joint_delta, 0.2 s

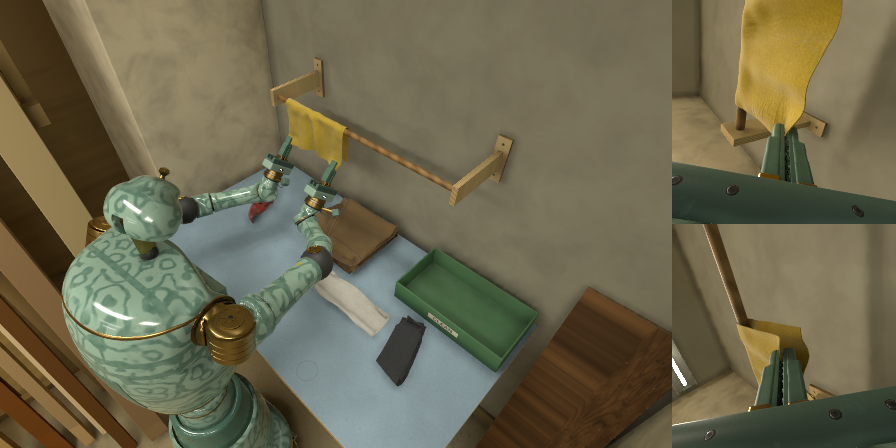R joints 85 2 -105 54 -21 -106 66, 686 -41 375, 66 -10 74, 73 -12 -67, 2. L joints 65 21 -63 57 -87 -65 80, 721 187 364, 66 -10 74, 74 -9 -67, 2. Torso joints 349. Base. Camera -148 -704 1158, 56 44 -70, 60 -80 -2

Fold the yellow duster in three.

R514494466497541481521501 L499499500497499498503498 T501 B500500500
